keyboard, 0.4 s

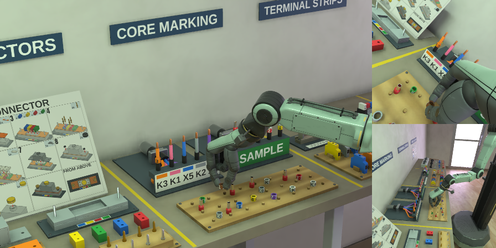R 76 754 1480, -4 100 -3, -74 -1 68, 0, tips 20 42 148, 21 70 150, 8 52 86, -13 48 76. Base. Camera 804, -1 37 93, 100 3 0

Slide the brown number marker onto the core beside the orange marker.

> a22 r71 w16 q14 thumb 1 1 0 middle 0 1 -6 ring 0 0 -4
